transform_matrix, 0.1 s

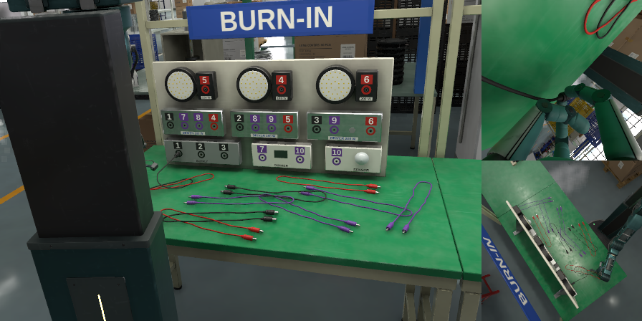R 392 139 52, -70 -8 -71, -70 -8 71, 23, tips 0 30 106, 12 7 149, -13 7 149. Base. Camera -819 -360 676, 92 9 -39, 7 -100 -7
matrix: 0.112 -0.701 -0.704 0.392 -0.994 -0.078 -0.080 0.139 0.001 0.709 -0.705 0.052; gripper: 0.023; thumb: 0.000 0.030 0.106; index: 0.012 0.007 0.149; middle: -0.013 0.007 0.149
base: 0.000 0.000 0.000

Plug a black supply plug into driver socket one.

matrix: 0.112 -0.701 -0.704 0.393 -0.994 -0.078 -0.080 0.139 0.001 0.709 -0.706 0.057; gripper: 0.007; index: -0.008 -0.004 0.135; middle: 0.008 -0.004 0.135
